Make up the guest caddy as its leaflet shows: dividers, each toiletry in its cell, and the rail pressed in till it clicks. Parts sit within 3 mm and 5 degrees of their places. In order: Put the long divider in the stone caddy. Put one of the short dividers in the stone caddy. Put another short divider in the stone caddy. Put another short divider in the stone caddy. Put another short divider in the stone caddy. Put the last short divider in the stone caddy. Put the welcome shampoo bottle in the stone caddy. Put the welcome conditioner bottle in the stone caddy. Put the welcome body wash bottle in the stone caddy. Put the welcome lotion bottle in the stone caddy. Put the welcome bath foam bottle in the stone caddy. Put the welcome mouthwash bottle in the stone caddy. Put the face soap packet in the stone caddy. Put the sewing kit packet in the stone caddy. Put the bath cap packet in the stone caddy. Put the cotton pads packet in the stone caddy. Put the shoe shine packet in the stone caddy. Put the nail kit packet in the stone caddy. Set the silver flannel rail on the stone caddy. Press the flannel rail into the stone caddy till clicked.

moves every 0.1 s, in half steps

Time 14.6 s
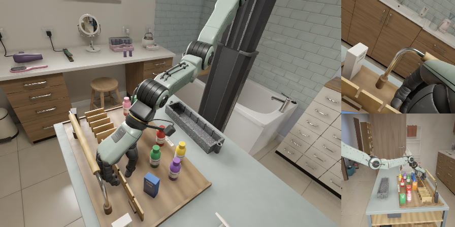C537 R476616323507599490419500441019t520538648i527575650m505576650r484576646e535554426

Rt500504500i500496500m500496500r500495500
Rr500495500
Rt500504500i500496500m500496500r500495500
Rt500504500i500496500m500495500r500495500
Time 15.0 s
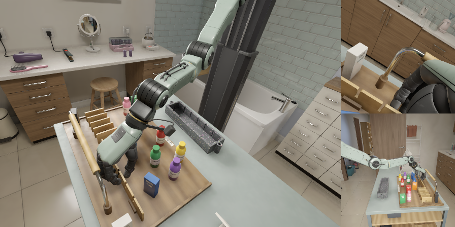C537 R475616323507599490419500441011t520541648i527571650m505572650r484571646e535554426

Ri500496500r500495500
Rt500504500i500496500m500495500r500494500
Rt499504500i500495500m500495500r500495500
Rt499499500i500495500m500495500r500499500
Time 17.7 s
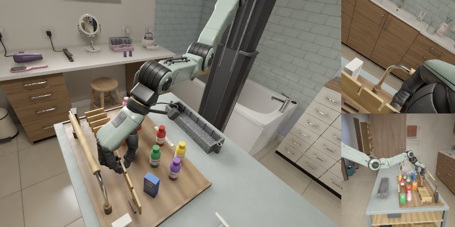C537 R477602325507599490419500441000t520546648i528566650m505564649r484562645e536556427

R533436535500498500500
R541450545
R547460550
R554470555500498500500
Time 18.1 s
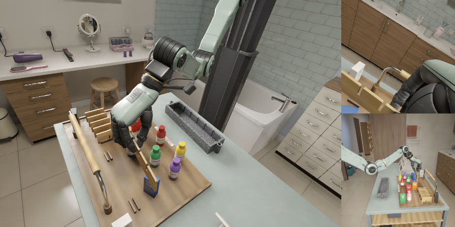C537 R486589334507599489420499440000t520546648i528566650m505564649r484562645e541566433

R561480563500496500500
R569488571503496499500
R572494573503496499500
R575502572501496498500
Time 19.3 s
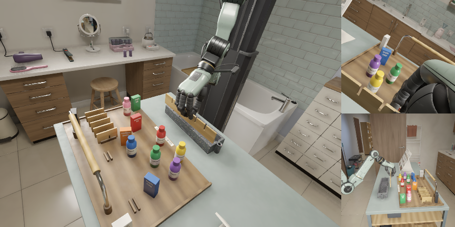C537 R532596382505599486424495435000t520546648i527565650m506565650r483563646e569596477

R556530570
R543524555501498498500
R531520538
R515512520
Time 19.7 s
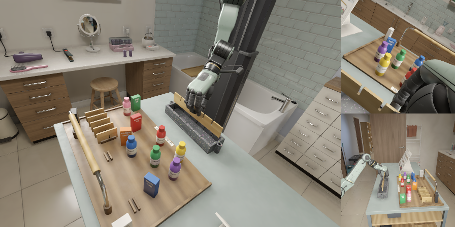C537 R542601395506599486424495435000t520546648i527565650m506564649r484562646e575599493

R505504504
hold
hold
R499506502
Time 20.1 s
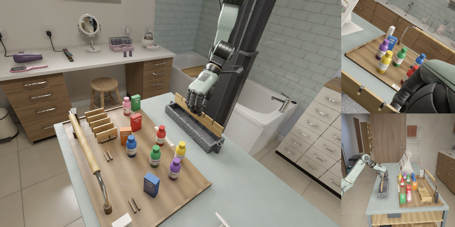C537 R542602395506599486424496435000t520546648i527565650m506564649r484562646e575599493

R499512502499500502500
R502512501
R502512501
R500512500
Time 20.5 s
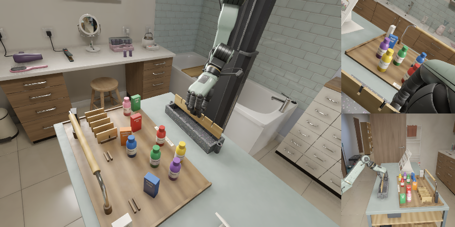C537 R543605395505599486424495435000t520546648i527565650m506564649r484562646e576599496

R499514502
R499512502
R500506500502502501500
R501504498
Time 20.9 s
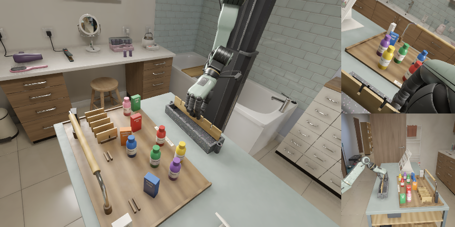C537 R542607396505599487424495435000t520546648i527565650m506564649r484562646e576599497

R501506498501500503500
hold
hold
hold
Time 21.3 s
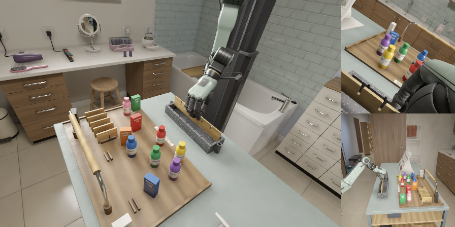C537 R543608395504599487424495435000t520546648i527565650m506564649r484562646e576599497

R498502499
R498504499503500499500
R500508500
R500510500
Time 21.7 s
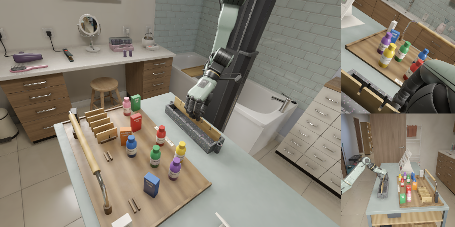C537 R542609395504599488424496435000t520546648i527566650m506564649r484562646e576599497

R500510500
R500510500
R500508500
R500506500
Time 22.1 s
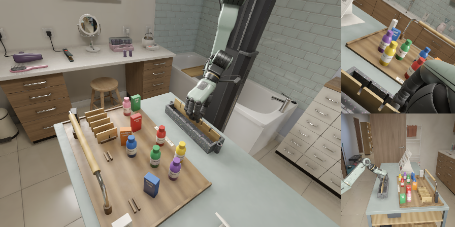C537 R542611395504599488424496435000t520546648i527566650m506564649r484562646e576599498

hold
hold
hold
R500506500
R500514500
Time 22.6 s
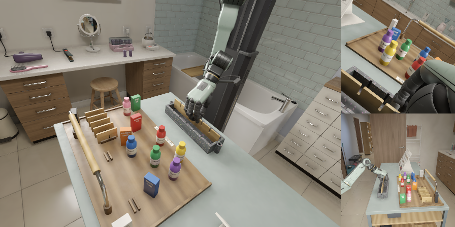C537 R542612395504599488424496435000t520546648i527566650m506564649r484562646e577599499

R499516502
R499512502499500502500
R499510502
R499508502
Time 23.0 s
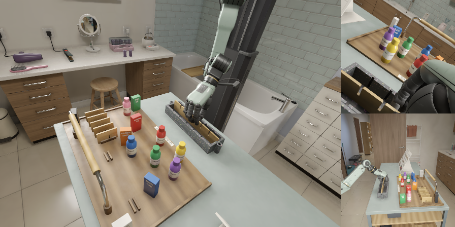C537 R542615395504599488424495435000t520546648i527566650m506564649r484562646e577599500

R499504502
hold
hold
R500502500498500499500
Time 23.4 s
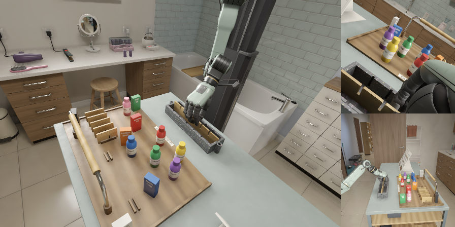C537 R542616395504599488424495435000t520546648i527566650m506564649r484562646e577599501

R499504502
R499500502
R500498500501500498500
R500496500
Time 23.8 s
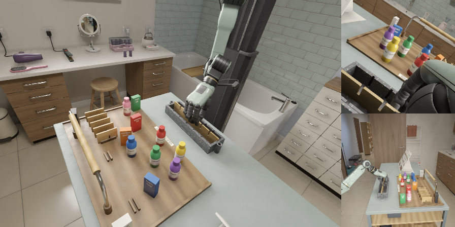C537 R542616395505599487424495435000t520546648i527566650m506564649r484562646e577599501

R500494500
R500498500
R500502500
R500504500
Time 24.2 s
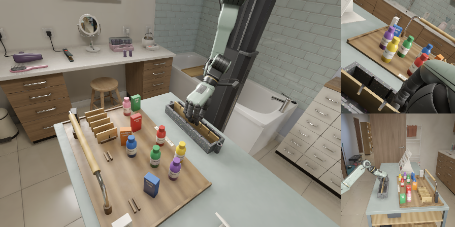C537 R542616395505599487424495435000t520546648i527566650m506564649r484562646e577599501

Rt499516494m500498499
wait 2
Rt499508498i500494498m500499500r500499499
Rt501500500i500499500m500499500r500499500
Rt500499500i500501500m500501500r500501500
Rr500501500
Rt500500499i500501500m500502500r500502500
Rt500499500i500501500r500502500
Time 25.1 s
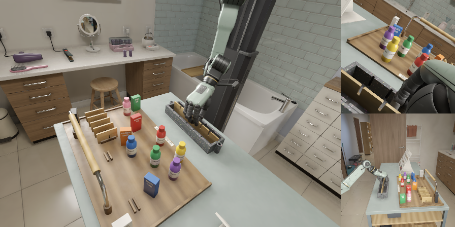C537 R542616395505599487424495435004t521544648i527568650m505566650r484564646e577599501

Rt500495500i500505500m500505500r500505500
Rt499494500i500506499m500506500r500509500
Rt499496500i500505500r500509500
Ri500502500m500503500
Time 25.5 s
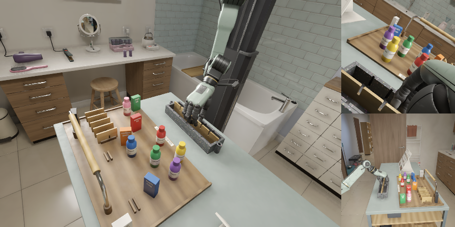C537 R542616395505599487424495435015t520539649i527573650m505572650r484572646e577599501

Rr500502500
hold
hold
R500484500
R500470500
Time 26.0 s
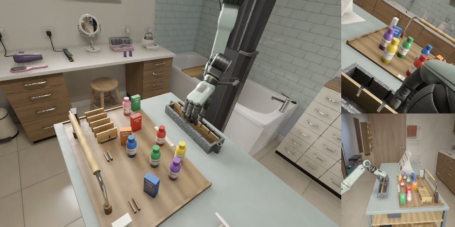C537 R542613395505599487424495435016t519539649i527573650m505573650r484574646e577599500

R500466500
R500470500
R500482500
hold
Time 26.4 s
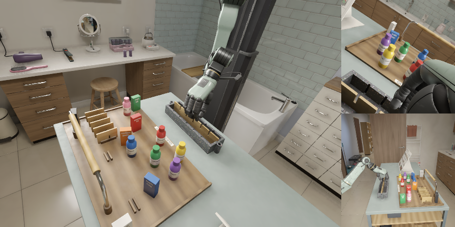C537 R543608395505599487424495435016t519539649i527573650m505573650r484574646e576599497

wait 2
Rt500495501i500507502m500503501r500499499
Rt499480503i501524504m500517503r501488491
Rt500462501i502541501m501533503r502476470
Rt500457498i503541497m502537501r502477451
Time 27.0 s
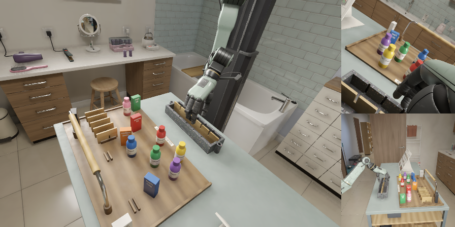C537 R543608395505599487424495435056t519519651i529598654m505590653r485560633e576599497

Rt501468496i502527495m503536497r501490451
Ri501512497r501499467
Rr500501487
Rm500503499r500500494
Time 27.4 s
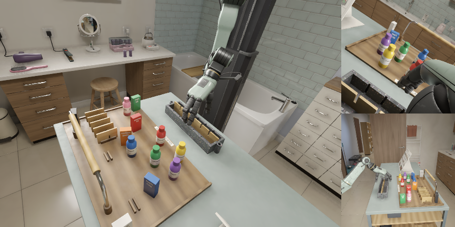C537 R543608395505599487424495435115t520488648i531625649m508626650r486549582e576599497

hold
Rr500500498
hold
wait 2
R484494497502496501500t500507501i500495501m500496500
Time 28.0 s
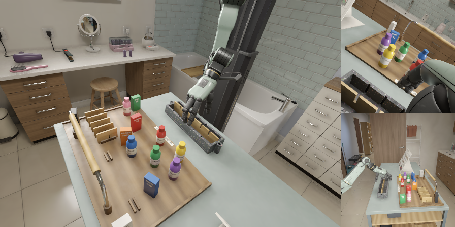C537 R543608395505599487424495435115t520487648i531625649m508626650r486549580e576599497

R468486492502492501500t500511501i500491501m500493500
R449482486501486503500t500513501i500490500m500490500
R431478482503480503500t500511500i500490499m500490500
R423478480505474504500t499511500i500490500m500490500
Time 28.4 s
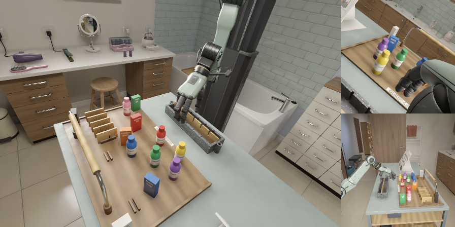C537 R529604392504599490434496425090t520503649i530611650m508614650r486549580e573598489

R424478478504472506500t499511500i500490500m500489500
R430478481503472508500t500511500i500490500m500489500
R436480482503472508500t500511500i500490500m500489500
R440480481501470507500t500510500i500489500m500489500
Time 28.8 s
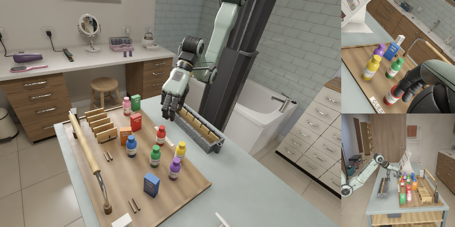C537 R514599388501600494453495412063t519517649i530598650m508600650r486549580e563596478

R442480482501470507500t500509500i500489500m500489500
R442482482501472507500t500508500i500489500m500489500
R445482481501472507500t500509500i500489500m500489500
R447480480501472507500t500509500i500489500m500489500
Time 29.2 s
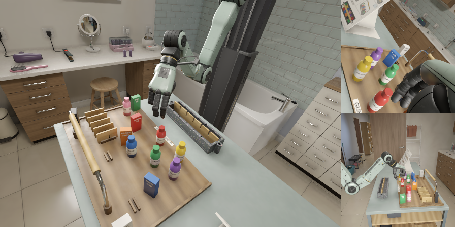C537 R501595384497600495475494403038t519527649i530584650m508586650r486549580e552591470

R446480478501472507500t500510500i500489500m500489500
R446480478501472507500t500509500i500495500m500494500
R446482480501472507500t500504500i500496500m500495500
R446482480501472507500i500499500m500499500
